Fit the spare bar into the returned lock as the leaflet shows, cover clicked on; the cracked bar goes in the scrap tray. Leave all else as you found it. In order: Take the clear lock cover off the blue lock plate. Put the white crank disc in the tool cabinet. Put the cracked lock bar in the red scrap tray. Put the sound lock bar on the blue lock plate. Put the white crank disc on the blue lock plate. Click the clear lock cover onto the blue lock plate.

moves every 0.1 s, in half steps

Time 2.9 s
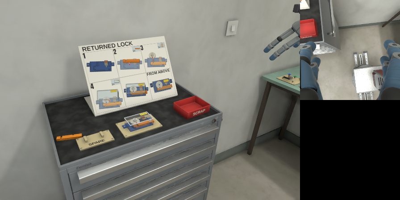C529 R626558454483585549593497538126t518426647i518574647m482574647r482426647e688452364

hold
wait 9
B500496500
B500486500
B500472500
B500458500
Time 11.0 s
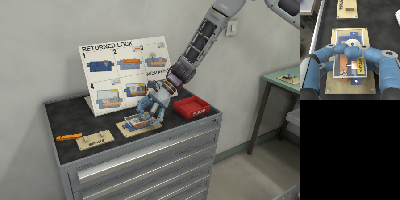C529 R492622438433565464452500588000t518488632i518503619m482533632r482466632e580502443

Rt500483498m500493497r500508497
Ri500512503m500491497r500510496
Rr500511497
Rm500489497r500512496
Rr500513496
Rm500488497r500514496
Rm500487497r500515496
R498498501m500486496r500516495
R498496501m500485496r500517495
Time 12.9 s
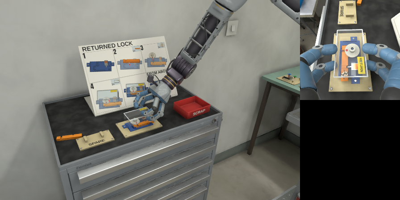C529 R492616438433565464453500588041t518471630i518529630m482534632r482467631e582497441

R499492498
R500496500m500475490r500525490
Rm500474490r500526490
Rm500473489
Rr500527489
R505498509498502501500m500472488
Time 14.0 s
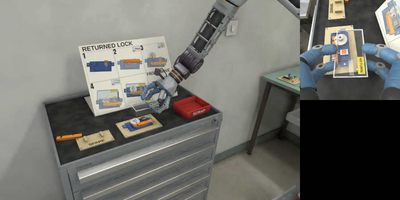C529 R499614452429564470462500592041t518471630i518529630m482534631r482467631e588494448

R552526588501524502500m500468485
R546538578500524500500r500531485
R532546553500516500500m500467484
R516542528500508500500r500532485
R503528510r500532484
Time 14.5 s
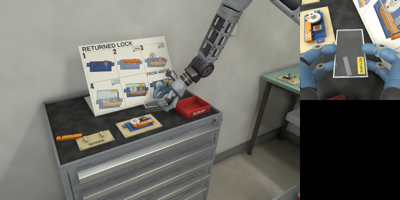C529 R509624469424563482477500597041t518471630i518529630m482534631r482467631e590499458

R501512502m500467483
hold
hold
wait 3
R499500498
hold
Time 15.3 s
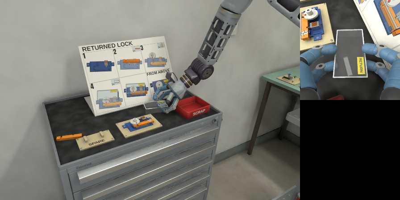C529 R509625469425563482477500597041t518471630i518529630m482534631r482467631e589500458

hold
hold
R504498500t500496501i500504501m500470486r500530486
R508494502t500493505i500507505m500471492r500529492
R511492503t500490510i500510510m500472501r500527500
R511490503t500491512i500510513m500476509r500524509
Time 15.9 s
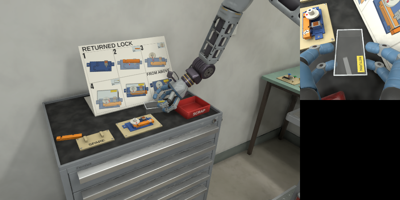C529 R511624469424563482477500597059t518462638i518538638m482534637r482466637e590499458

R510492501t500491510i500511511m500480510r500520510
R507496501t500492506i500508506m500487509r500514509
R503500501m500490505r500511505
R500504500m500492502r500508502
Rm500494500r500506500
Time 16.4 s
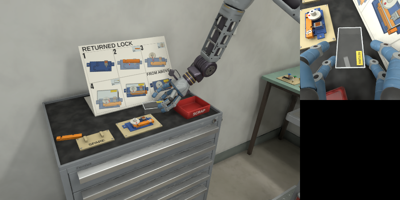C529 R512622469424563482477500597078t518453647i518547646m482535651r482465651e592497458

Rt500499500m500497499r500503499
Rm500500498r500500498
Rm500502498r500498498
Rm500504498r500496498
R500498500m500506498r500494498
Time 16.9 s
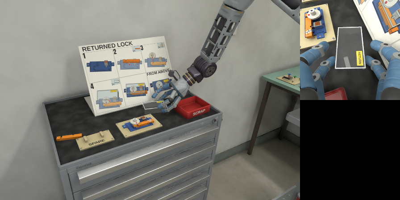C529 R512623469424563482477500597079t518452647i518547646m482538648r482462648e591497458

R500484500m500508498r500491498
R500470500m500508499r500491499
R500468500m500506499
R500476500
R500488500m500502500
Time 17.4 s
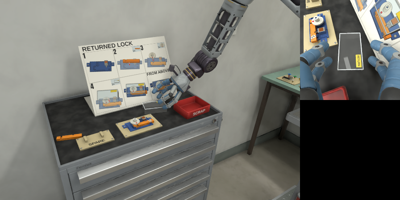C529 R512616469424563483478500597079t518452647i518547646m482547647r482453647e594493457

hold
hold
hold
R494488494t500502500i500498500m500499500r500501500
R486476483498498501500t500505498i500494498m500495499r500504499
R468470463498492501500t500509494i500491493m500492494r500508494
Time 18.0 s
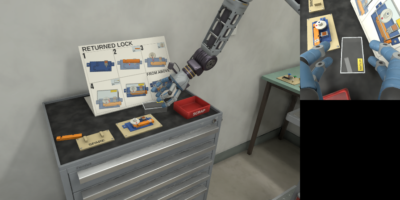C529 R510613467424563481476501597071t518456645i518543645m482545646r482455646e595491455

R450474443501486502500t500510489i500490488m500489489r500510489
R438480427501482502500t500510486i500490486m500490486r500510486
R432490419500480500500t500510490i500490491m500490489r500509489
R428498417498480501500t500507495i500490496m500491494r500509494
R428504417499480503500i500497499r500509498
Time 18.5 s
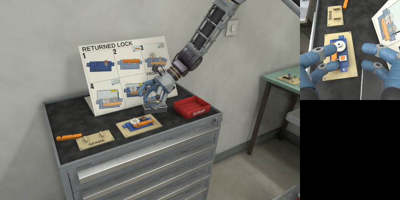C529 R493610447428562469461500592040t518471631i518527631m482528631r482471631e588493445

R436514423499482503500t500502500i500496500r500504500
R445522435499486503500t500503500i500497500m500496500r500504500
R465530458498492501500t500497502i500495498m500496499r500504498
R484530479500496500500t500506497i500487495m500486495r500513495
R494518494t500503499i500499500m500499500r500501500
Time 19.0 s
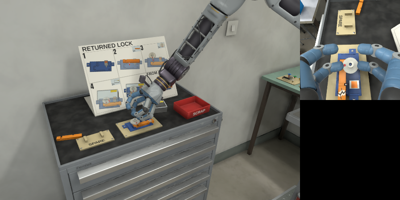C529 R483616435431562463453500588027t518475630i518518628m482518628r482482628e579501440

Rt500506497i500496499m500496499r500503499
Rt500500501i500506503m500506503r500494503
Rt500500501
hold
Ri500502500r500498500
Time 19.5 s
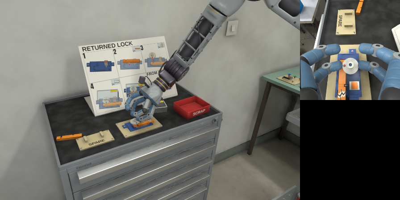C529 R483616435431561463453500588030t518477631i518523631m482523631r482477631e579502440

R501504502t500505500i500496500m500496500r500504500
R501512502t500507500i500495500m500495500r500505500
R500516500t500505500i500495500m500495500r500505500
R500512500t500503500i500495500m500495500r500505500
R500508500i500495500m500495500r500505500
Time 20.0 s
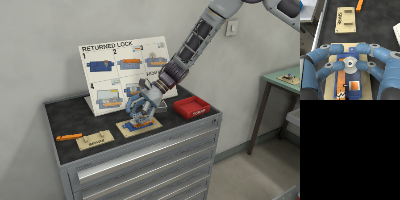C529 R483619435431561463453500588018t518483631i518517631m482517631r482483631e578503440

Rt500502500i500495500m500495500r500505500
Rt500503500i500495500m500495500r500505500
Rt500504500i500495500m500495500r500505500
Rt500504500
Rt500504500m500500499r500500499
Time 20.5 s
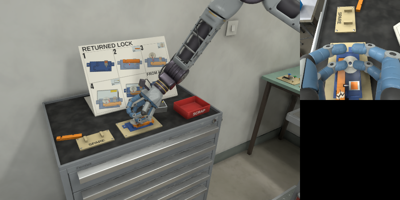C529 R483619435431562463453500588006t518488631i518510631m482513632r482487632e578504440

Rt500500499i500498499m500497498r500503498
Rt500500498i500496497m500494496r500506496
R500494500t500501498i500495497m500493497r500507497
R500482500m500492496r500508496
R496472505t500502499i500497498m500491496r500509496
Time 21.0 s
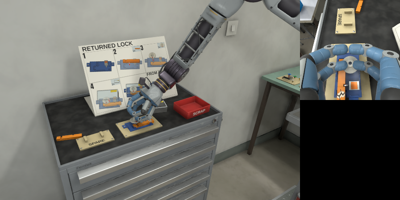C529 R483617435431561463453500588000t518490629i518506628m482513631r482487631e578503440

R489468513496500497500i500497498m500490495r500510495
R474478528493500495500t500501499
R458498549487500493500
R450522558484500493500
R455540555484500493500
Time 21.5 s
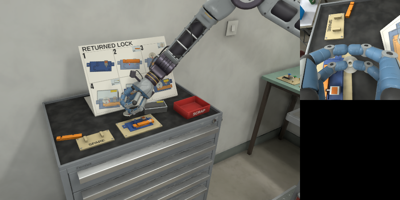C529 R474616446434561457453511588000t518490628i518504627m482513631r482487631e577508445

R467546539490500494500
R482542521494500497500
R495526507
R498512501
hold
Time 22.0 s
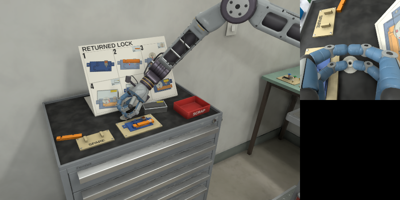C529 R471623449435561454453515587000t518490628i518504627m482512631r482487631e573520450

hold
hold
R500498500t500499500i500501500m500492495r500508495
Rt500494502i500508502m500500497r500501497
Rt500489502i500516503m500508499r500492499
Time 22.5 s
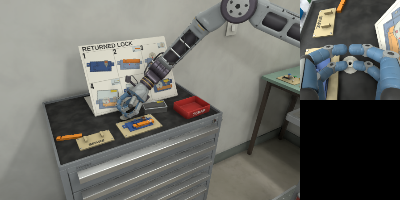C529 R471623449435561454453515587005t518487629i518508628m482513630r482487630e573520450

Rt500488502i500517503m500511500r500489500
Rm500510501
R500498500
R502486499
R504476495i500501500
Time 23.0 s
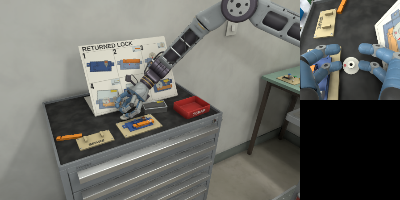C529 R471621449435561454453515587030t518476630i518523630m482524630r482476631e573519450

R518470483504500500500
R534472467512500500500
R555476451517500502500
R566488442519500501500
R562500442516500500500
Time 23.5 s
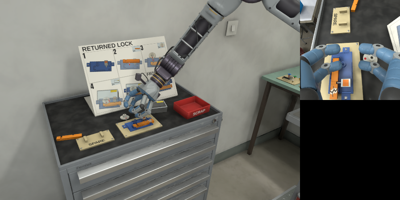C529 R483616439434565462453504588031t518476630i518523630m482524630r482476631e579503442

R551508453513498499500
R533516470509498500500
R517520486
R506516494
hold
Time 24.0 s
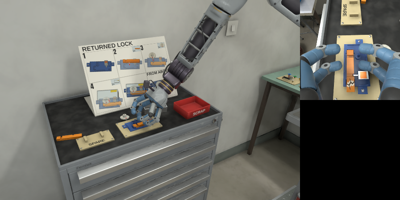C529 R489620433434567465453500588031t518476630i518523630m482524630r482476631e580500438

hold
hold
R498506501t500502500i500498500m500498500r500502500
R497514499t500505500i500495500m500495500r500505500
R497516499t500505500r500505500
R500510500i500495500m500495500r500505500
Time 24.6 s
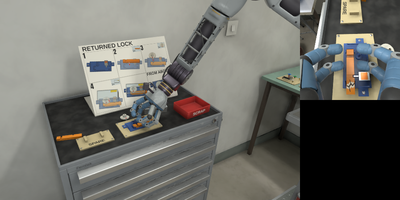C529 R489622433435567465453500588022t518481630i518519630m482520630r482481631e579501438

R500504500t500502500i500495500m500495500r500505500
Rt500502500i500495500m500495500r500505500
Rt500503500i500495500m500495500r500505500
Rt500503500i500495500m500495500r500505500
Rt500504500i500496500m500495500r500504500
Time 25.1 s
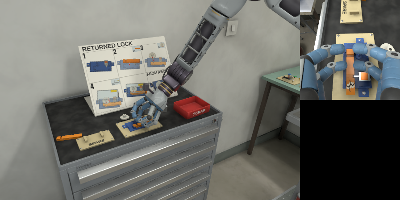C529 R489622433435567465453500588011t518485631i518512630m482513631r482487631e578502438

Rt500504500m500499500r500501500
Rt500504500m500500499
R500500500t500500499i500498499m500497498r500504498
R500490500t500501498i500495497m500493496r500507496
R503478501t500502497i500493496m500490495r500510495
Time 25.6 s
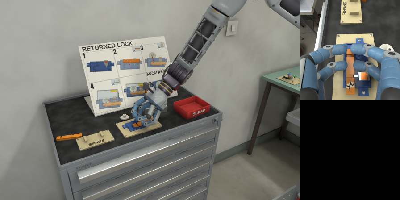C529 R489621433435567465453500588003t518488629i518507629m482513631r482487631e579501438

R516466505500496500500
R532462507500490500500t500502499
R548462512499480498500
R559472515501470497500
R564480519501464497500
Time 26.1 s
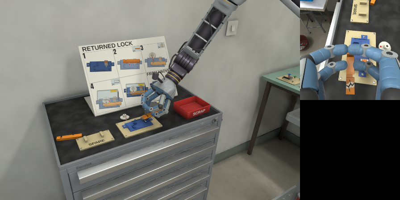C529 R500612435442568455439500579000t518490628i518504627m482513631r482487631e586493441

R566486520501462497500r500510494
R566488523501462497500
R567490525501462497500
R563494527501462497500
R562496529502462499500
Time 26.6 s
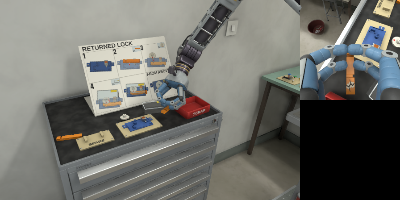C529 R517610441460569440416500555000t518490628i518504627m482513631r482487631e591491450

R562496532502460499500
R562496532502460499500
R560500533501462497500
R557502537502462499500
R556502539502462499500
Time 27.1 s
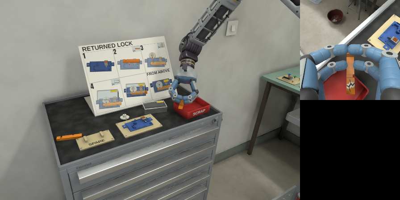C529 R534610449483571431403499524000t518490628i518504627m482513631r482487631e594493457

R555504540502462499500
R555508540502468499500
R552512540502474499500
R540516530502484499500
R521518518
